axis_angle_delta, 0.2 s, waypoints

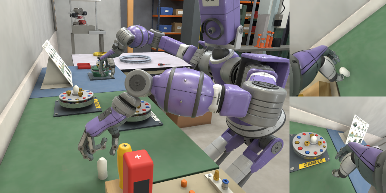R 556 -319 151, 0 0 -100, 70 -72 0, 38, tips 15 20 124, 24 74 126, 6 74 125, -10 40 66. L 659 278 83, 0 0 -100, -100 0 0, 44, tips 15 -17 124, 24 -77 126, 6 -76 125, -10 -40 66. Base. Camera 702 800 436, -28 -90 -34, -96 29 2

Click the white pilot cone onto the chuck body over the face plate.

right position: 0.0 0.0 0.0; thumb: 0.0 -0.1 0.0; index: 0.0 0.0 0.0; middle: 0.0 0.0 0.0; ring: 0.0 0.0 0.0
left position: -0.1 0.0 -1.6; rotation: 0.27 -0.42 -0.87 0.1; gripper: 3.3; thumb: 0.0 -0.5 0.0; index: 0.0 0.7 0.0; middle: 0.0 0.5 0.0; ring: 0.0 0.0 0.0
base: 0.0 0.0 0.0
